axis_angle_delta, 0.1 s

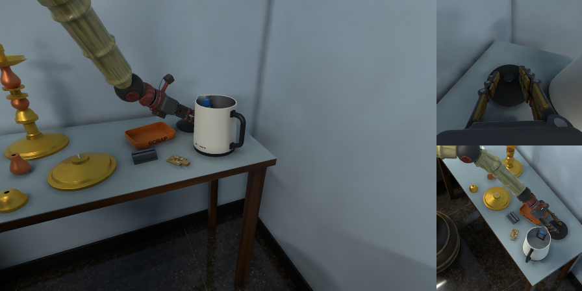R 962 -8 47, 78 -27 -56, -33 -94 1, 50. Camera 250 -403 396, 80 31 -51, 38 -92 4

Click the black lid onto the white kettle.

position: 0.0 0.0 0.0; gripper: 1.2
